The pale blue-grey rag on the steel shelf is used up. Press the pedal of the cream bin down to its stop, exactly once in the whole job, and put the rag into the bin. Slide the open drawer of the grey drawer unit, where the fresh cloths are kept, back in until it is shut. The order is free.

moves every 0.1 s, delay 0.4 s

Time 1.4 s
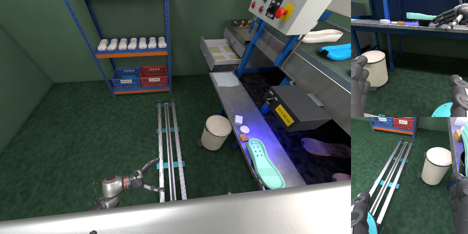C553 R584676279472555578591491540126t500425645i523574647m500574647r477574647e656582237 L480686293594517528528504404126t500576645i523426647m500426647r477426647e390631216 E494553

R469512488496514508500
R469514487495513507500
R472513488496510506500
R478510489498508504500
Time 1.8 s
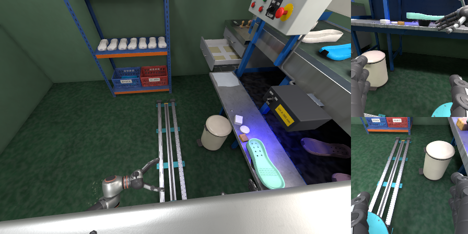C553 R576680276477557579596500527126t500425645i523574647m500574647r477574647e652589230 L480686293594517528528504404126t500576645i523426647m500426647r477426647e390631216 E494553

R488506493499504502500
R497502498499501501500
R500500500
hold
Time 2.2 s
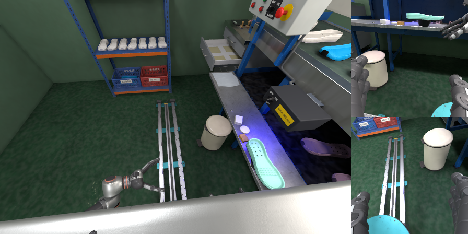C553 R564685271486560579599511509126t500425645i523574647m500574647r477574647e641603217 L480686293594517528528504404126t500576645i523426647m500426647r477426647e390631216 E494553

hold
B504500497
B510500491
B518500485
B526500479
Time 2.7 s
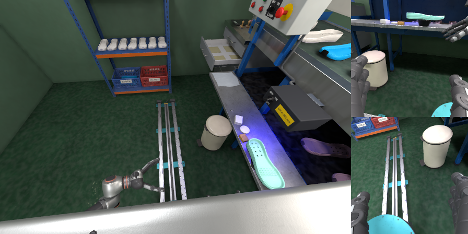C553 R562686269487560579599512507126t500425645i523574647m500574647r477574647e638605214 L480686293594517528528504404126t500576645i523426647m500426647r477426647e390631216 E494553

B533501474
B540502468
B546503463
B551505459
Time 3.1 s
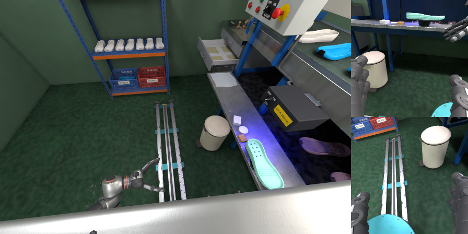C552 R562686269487560579599512507126t500425645i523574647m500574647r477574647e638605215 L480686294594517528528504404126t500576645i523426647m500426647r477426647e389631219 E494553

B556506456
B560509452
B563513449
B566515448
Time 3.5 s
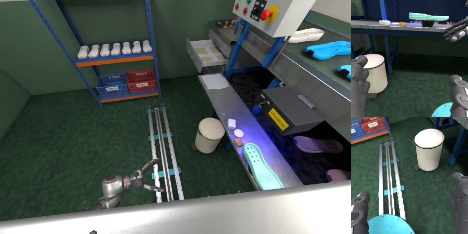C552 R562686269487560579599512507126t500425645i523574647m500574647r477574647e638605214 L480686294594517528528504404126t500576645i523426647m500426647r477426647e390631216 E494553

B567518447
B567521446
B565523446
B563526447
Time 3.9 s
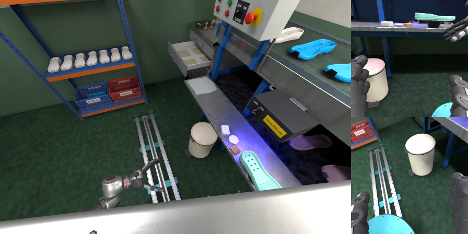C553 R562686269487560579599512507126t500425645i523574647m500574647r477574647e638605214 L480686294594517528528504404126t500576645i523426647m500426647r477426647e389631216 E494553

B560528448
B556529450
B551529454
B546528458
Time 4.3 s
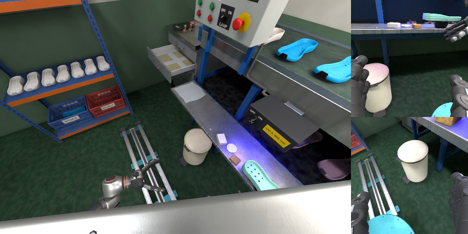C553 R562686269487560579599512507126t500425645i523574647m500574647r477574647e636605214 L480686293594517528528504404126t500576645i523426647m500426647r477426647e388631221 E494553

B540526462
B534524466
B528521471
B522518476
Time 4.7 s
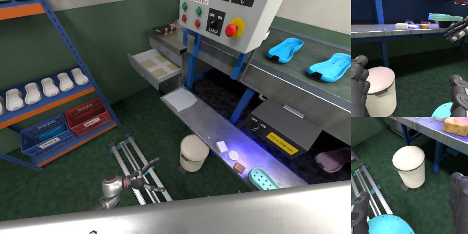C553 R562686269487561579599512507126t500425645i523574647m500574647r477574647e638605213 L480686293594517528528504404126t500576645i523426647m500426647r477426647e390631215 E494553

B516514482
B511509489
B505504495
B503502497
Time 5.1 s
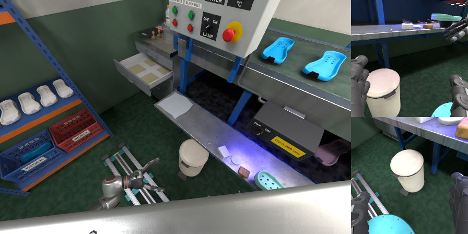C553 R562686269487561579599512507126t500425645i523574647m500574647r477574647e637605213 L480686293594517528528504404126t500576645i523426647m500426647r477426647e389631217 E494553

B506505493
B511511487
R499500501 B517516480
B523521475
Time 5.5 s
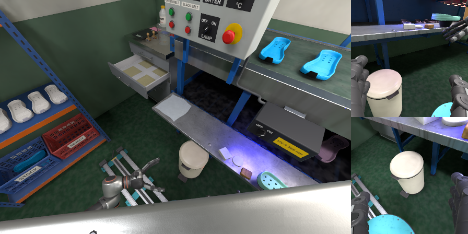C553 R562686269487561579599512507126t500425645i523574647m500574647r477574647e638605213 L480686293594517528528504404126t500576645i523426647m500426647r477426647e390631215 E494553

B528527469
B532532464
B535537459
B537542455
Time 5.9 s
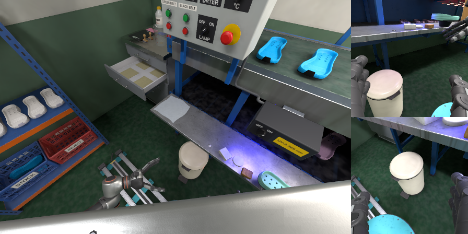C552 R562686269487560579599512507126t500425645i523574647m500574647r477574647e637605214 L480686294594517528528504404126t500576645i523426647m500426647r477426647e388631218 E494553

B538546452
B539550450
B539554447
B538558445
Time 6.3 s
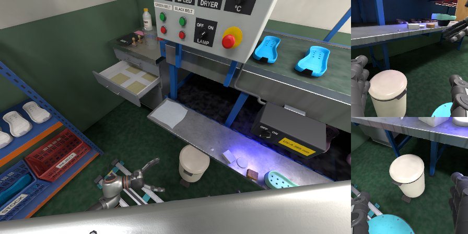C553 R562686269487560579599512507126t500425645i523574647m500574647r477574647e638605214 L480686294594517528528504404126t500576645i523426647m500426647r477426647e389631216 E494553

B536560445
B533561446
B530562446
B526561447
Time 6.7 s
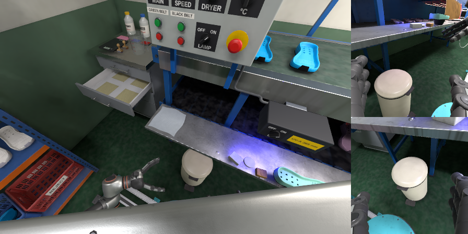C553 R562686269487560579599512507126t500425645i523574647m500574647r477574647e638605214 L480686293594517528528504404126t500576645i523426647m500426647r477426647e389631216 E494553

B523559449
B519556453
B515552456
B513547460
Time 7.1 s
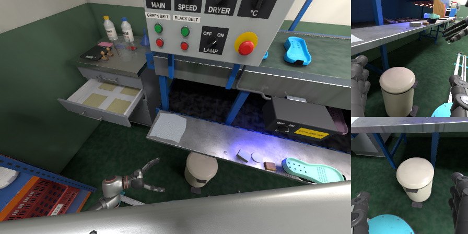C553 R562686269487560579599512507126t500425645i523574647m500574647r477574647e638605214 L480686293594517528528504404126t500576645i523426647m500426647r477426647e390631216 E494553

B509541465
B506535470
B505529476
B504522482
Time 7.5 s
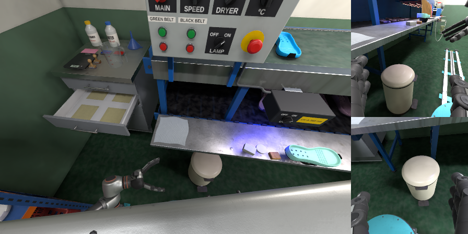C553 R562686269487560579599512507126t500425645i523574647m500574647r477574647e636605212 L480686294594517528528504404126t500576645i523426647m500426647r477426647e387631218 E494553

B502515487
B500507493
hold
hold
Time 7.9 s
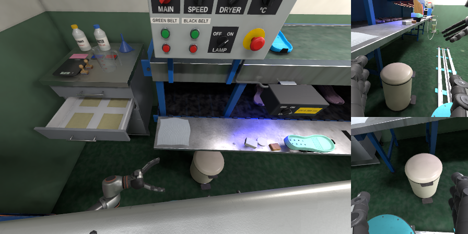C553 R562686269487560579599512507126t500425645i523574647m500574647r477574647e638605214 L480686294594517528528504404126t500576645i523426647m500426647r477426647e390631216 E494553

hold
hold
hold
hold
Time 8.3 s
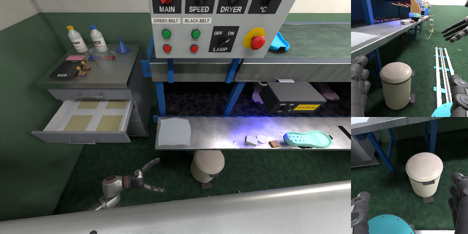C553 R562686269487560579599512507126t500425645i523574647m500574647r477574647e638605214 L480686294594517528528504404126t500576645i523426647m500426647r477426647e390631216 E494553

hold
R500501500 L500501500
R500505500e500505500 L500505500e500505500
R500513500e500514500 L500513500e500514500
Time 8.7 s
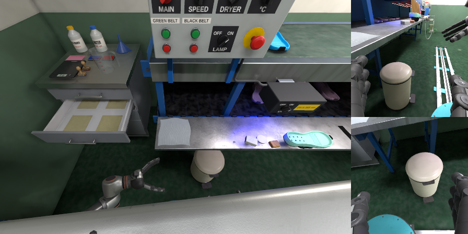C553 R562686269487560579599512507126t500425645i523574647m500574647r477574647e638605214 L480686293594517528528504404126t500576645i523426647m500426647r477426647e390631216 E494553

R500521500e500521500 L500521500e500520500
R500525500e499523500 L500525500e502523501
R500525500e499522500 L500524500e502522501
R500522500e499521500 L500522500e501521500
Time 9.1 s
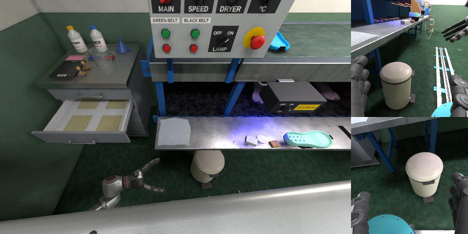C553 R562687269487560579599512507126t500425645i523574647m500574647r477574647e638605214 L480686293594517528528504404126t500576645i523426647m500426647r477426647e390631216 E494553

R500520500e500520500 L500521500e500520500
R500517500e501519500 L500517500e498519500
R500510500e503513500 L500510500e496514499
hold
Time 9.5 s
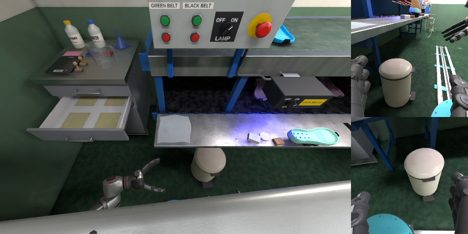C553 R562688269487560579599512507126t500425645i523574647m500574647r477574647e638606214 L480687293594517528528504404126t500576645i523426647m500426647r477426647e390632216 E494553

hold
R500500500 L500500500
hold
Lt500499500i500501500m500501500r500501500
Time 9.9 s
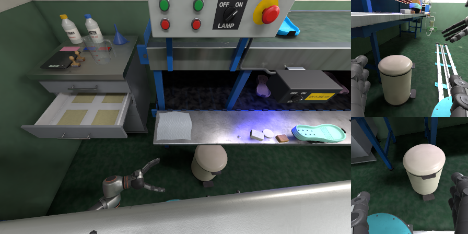C553 R562686269487560579599512507126t500425645i523574647m500574647r477574647e638605214 L480686293594517528528504404126t500576645i523426647m500426647r477426647e390631216 E494553

L492503502500497501500t500494500i500506500m500506500r500506500
L479507504499492502500t500488500i500512500m500512500r500512500
L468510507498488503500t500489500i500512500m500512500r500512500
L462511509498485504500t500490500i500511500m500511500r500511500
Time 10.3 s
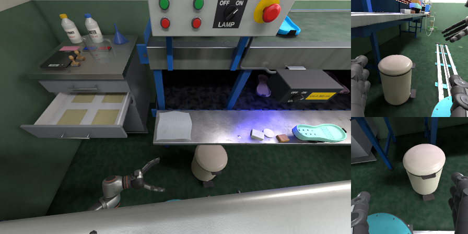C553 R562686269487560579599512507126t500425645i523574647m500574647r477574647e638605214 L480686293594517528528504404126t500575645i523426647m500426647r477426647e390631216 E494553

L459510511498483505500t500493500i500511500m500511500r500511500
L459509512497482505500t500494500i500511500m500511500r500511500
L460506514497482504500t500494500i500511500m500511500r500511500
L461503515497483504500t500493500i500511500m500511500r500511500
